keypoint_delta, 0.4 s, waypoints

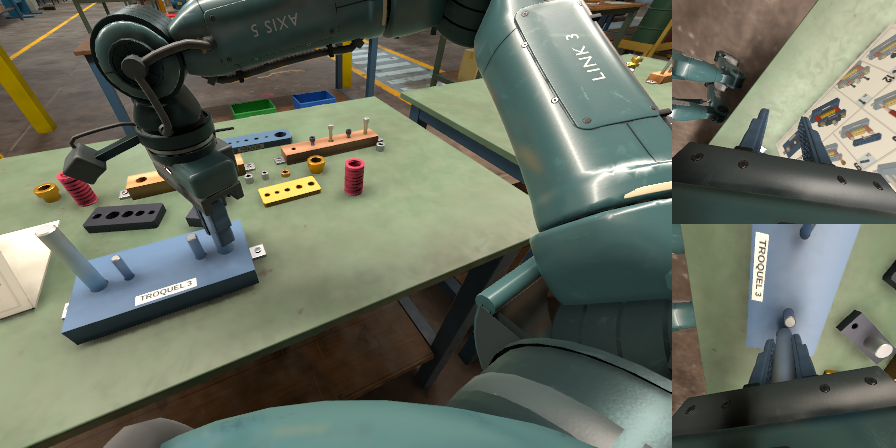R -158 267 275, 0 100 2, -74 -1 67, 22. L -496 144 32, 0 100 0, -79 0 61, 40. Base. Head -32 43. Camera 334, 0 68 73, 100 0 0

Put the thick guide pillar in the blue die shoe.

R501527502494500506510501491 L499500502500501499500501499 B500500500
